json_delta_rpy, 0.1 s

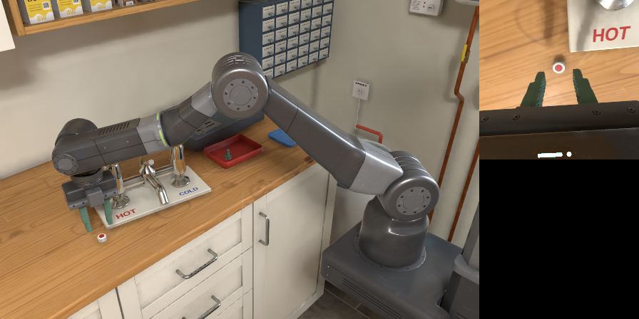R 552 495 54, 0 0 -100, -19 -98 0, 39. Camera -264 785 708, 63 -58 -52, -68 -73 -2

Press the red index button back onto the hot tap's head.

{}
